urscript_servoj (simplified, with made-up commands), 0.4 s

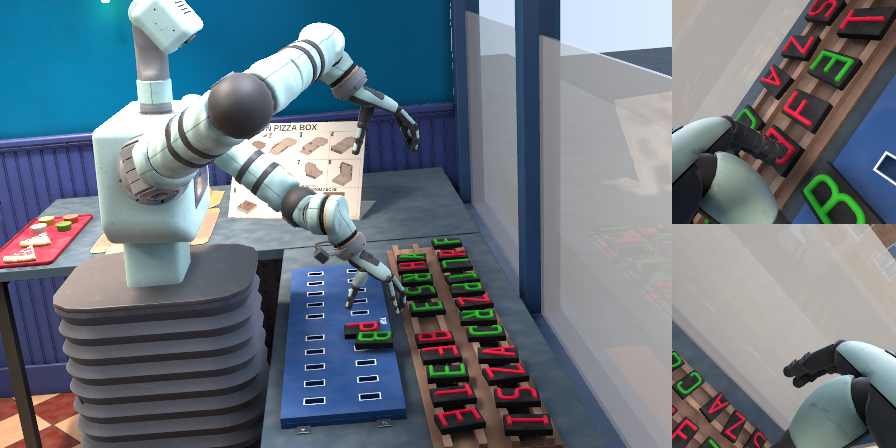R joints 107 76 -71 122 -126 100 -139, 440 -178 426, 0 0 -100, 100 0 0, 81, tips 13 -10 103, 18 89 104, 3 90 105. L joints 53 -1 -59 88 55 -118 105, 403 -126 102, -11 5 -99, -98 18 12, 81, tips 12 9 103, 17 -84 106, 3 -88 105. Torso joints 308. Base. Camera 349 -1604 743, 0 95 -30, 100 -2 -8
right: servoj([1.8757, 1.3339, -1.2458, 2.1307, -2.2028, 1.7423, -2.4277])
right: rq_move(0)
right: set_thumb([0.013, -0.010, 0.103])
right: set_index([0.018, 0.089, 0.104])
right: set_middle([0.003, 0.090, 0.105])
left: servoj([0.9314, -0.0150, -1.0217, 1.5334, 0.9541, -2.0576, 1.8243])
left: rq_move(0)
left: set_thumb([0.012, 0.009, 0.103])
left: set_index([0.017, -0.084, 0.106])
left: set_middle([0.003, -0.088, 0.105])
set_torso([0.308])
set_base([0.000, 0.000, 0.0000])

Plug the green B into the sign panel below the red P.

right: servoj([1.8751, 1.3345, -1.2453, 2.1313, -2.2025, 1.7415, -2.4272])
left: servoj([0.9445, -0.0276, -1.0280, 1.5149, 0.9648, -2.0877, 1.8812])
left: set_index([0.018, -0.088, 0.104])
set_base([0.000, 0.000, -0.0001])
